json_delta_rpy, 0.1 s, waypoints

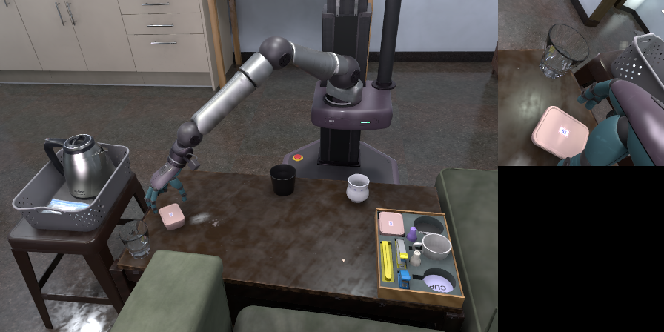R 573 -513 82, 1 1 -100, 60 -80 0, 82, tips 15 -2 125, 24 95 126, 7 95 126, -10 40 66, -22 39 60. Base. Camera 1445 7 908, -78 -22 -59, -21 97 -9

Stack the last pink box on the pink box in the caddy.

{"arm": {"position": {"x": -0.9, "y": -4.1, "z": -2.4}, "rotation": {"roll": -0.3, "pitch": -0.1, "yaw": -0.2}, "thumb": {"thumb_x": 0.1, "thumb_y": 0.1, "thumb_z": 0.0}, "index": {"index_x": 0.0, "index_y": 0.2, "index_z": 0.0}, "middle": {"middle_x": -0.1, "middle_y": -0.4, "middle_z": -0.1}, "ring": {"ring_x": -0.1, "ring_y": 1.0, "ring_z": -1.1}, "little": {"little_x": -0.2, "little_y": 1.1, "little_z": -1.2}}, "base": {"forward": -0.2, "left": -0.3, "turn_left": 0.0}}
